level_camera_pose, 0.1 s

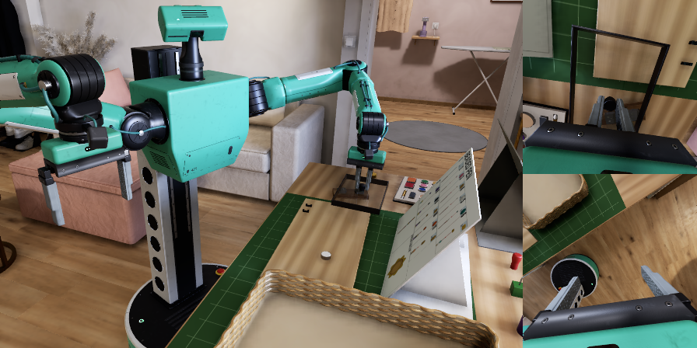R -280 319 599, 0 100 0, -67 0 -74, 110. L 334 548 1172, -1 100 2, -92 -2 39, 21. Base. Camera 624, 0 40 92, 100 -1 0
R430580400500600500433500426110 L583637543499600502408498539021 B500500500

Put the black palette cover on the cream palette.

L594637551498600503409497541000
